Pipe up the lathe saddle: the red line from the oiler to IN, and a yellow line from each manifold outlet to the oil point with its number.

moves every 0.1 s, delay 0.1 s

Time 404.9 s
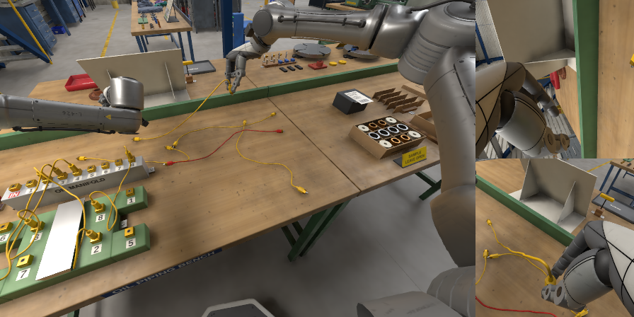C546 R498575405474593473437504577002t516537635i517562636m507549568r489547560e590526335 L388594390415551493508500400016t515472634i516427636m507453580r489457571e383535301 E491546

R509512501496497509500t504524491i504476489 L532534502
R503523500497499506500t503519493i503480492 L529533501
R498531499e496520505 L526530501e522521516
R496532498e494517505 L523526501e521518514
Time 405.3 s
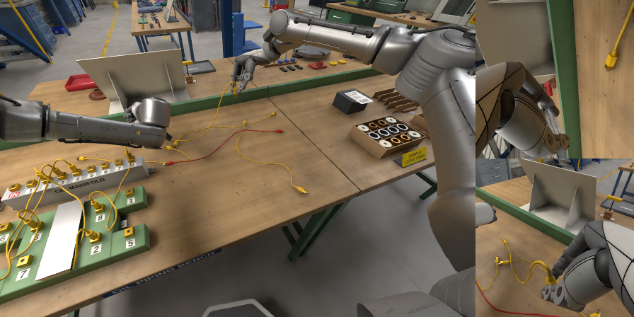C546 R501580406462586466433500574002t516537635i517562636m507549568r489547560e594536336 L401609391414551493509500400016t515472634i516427636m507453580r489457571e391545309 E491546

R496524497t503520493e494515505 L516519500
R497515497e495510503 L510511499
R498506498 L504503499
hold
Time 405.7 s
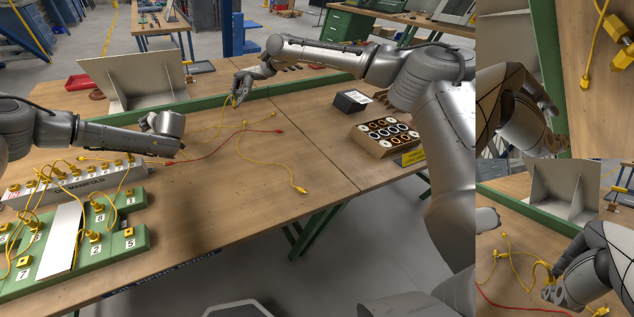C546 R500591405462586465433500575002t516537634i517561636m507549568r489547560e593541336 L409618391414551493508500400016t515472634i516427636m507453580r489457571e397551313 E491546

L499499498
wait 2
R500499498
hold
L499498499
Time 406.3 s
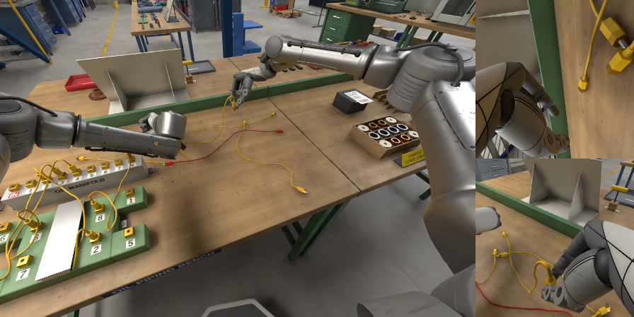C546 R500591405462586466433500575002t516537634i517561636m507549568r489547560e593541337 L409618391415551493508500400016t515472634i516427636m507453580r489457571e398551313 E491546

hold
hold
hold
L502505509500502500500t500496499i500503499
L504512519500504500500t501490498i501509498m500500499r500500498
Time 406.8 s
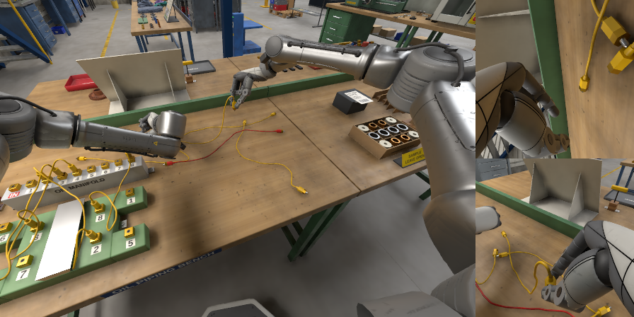C546 R500591405462586466433500575002t516537634i517561636m507549568r489547560e593541337 L409618391415551493508500400016t515472634i516427636m507453580r489457571e397551313 E491546

L506519526500506500500t500496499i500503499m499500500r500500499
L507523528500506500500t500491498i501509498m500500498r500500498
L506524519500504500500t499504501i499496501m500500501r500500501
L503524507e514519504
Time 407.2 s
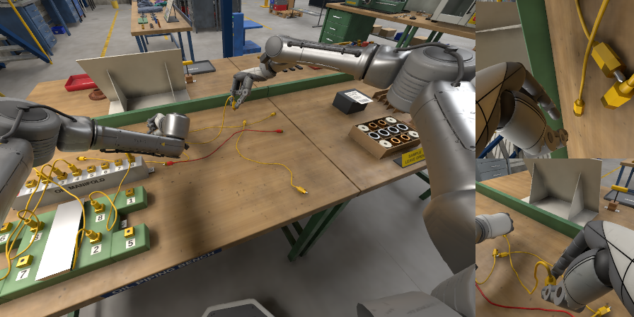C546 R500592405462586466433500575002t516537634i517561636m507549568r489547560e593541337 L411626402414551498502499400005t516464633i517434634m507453579r489457570e404558316 E491546

L501519501501502499500e508513502
L499513499
L500506499
L500503498
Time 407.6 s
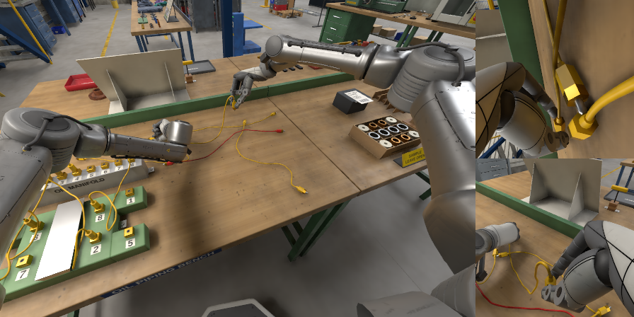C546 R500591405462586466433500575002t516537634i517561636m507549568r489547560e593540336 L412634405414551500500500400011t515469634i516430635m507453580r489457571e407563317 E491546

R500500500500499500500 Lt500501500
hold
R499500499500500500500
Li500499501
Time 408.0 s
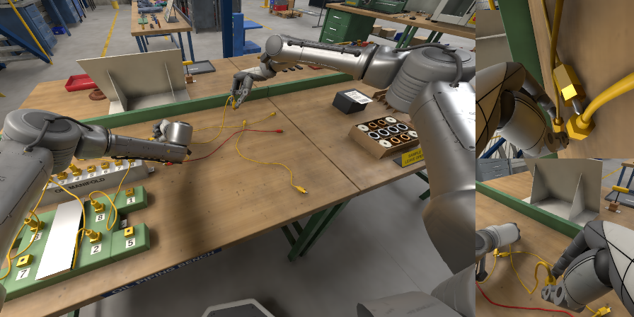C546 R500591406462586465433500574002t516537634i517561636m507549568r489547560e593541337 L412634405414551501499500400012t515469634i516430635m507453580r489457571e407563318 E491546

hold
Lt500499500i500500501
Lt501496500i501504500
Li501506500
Lt501496500i501507499
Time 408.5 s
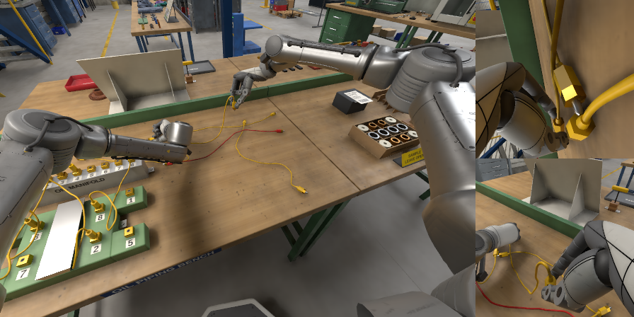C546 R500591406462586465433500574002t516537634i517561636m507549568r489547560e593541337 L412634405414551501499501400011t515468634i516431636m507453580r489457571e407563318 E491546

Lt501495500i501508499
L499503498t501495500i501509499
Lt501494500
Lt501493500i501510499
